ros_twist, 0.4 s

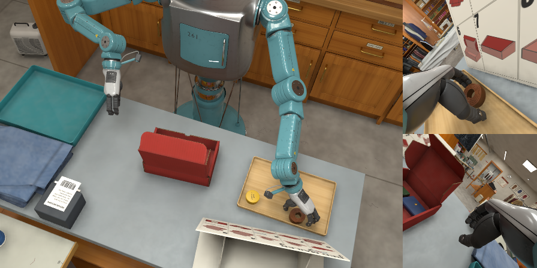R 533 -196 201, 20 5 -98, 95 24 21, 30, tips 15 24 125, 21 70 125, 4 70 126. L 641 512 19, 0 0 -100, -31 -95 0, 74, tips 15 -2 124, 21 -91 125, 4 -91 125. Base. Camera 1305 332 1337, -55 -15 -82, -31 95 3

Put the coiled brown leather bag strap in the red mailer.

right_twist: {linear: {x: 0.000, y: 0.000, z: 0.000}, angular: {x: 0.00, y: 0.00, z: 0.00}}
right_gripper: {position: 0.031}
right_thumb: {thumb_x: 0.000, thumb_y: 0.000, thumb_z: 0.000}
right_index: {index_x: 0.000, index_y: 0.000, index_z: 0.000}
right_middle: {middle_x: 0.000, middle_y: 0.000, middle_z: 0.000}
left_twist: {linear: {x: 0.000, y: 0.000, z: 0.000}, angular: {x: 0.00, y: 0.00, z: 0.00}}
left_gripper: {position: 0.060}
left_thumb: {thumb_x: 0.000, thumb_y: -0.022, thumb_z: 0.000}
left_index: {index_x: 0.000, index_y: 0.019, index_z: 0.000}
left_middle: {middle_x: 0.000, middle_y: 0.018, middle_z: 0.000}
cmd_vel: {linear: {x: 0.000, y: 0.000}, angular: {z: 0.000}}
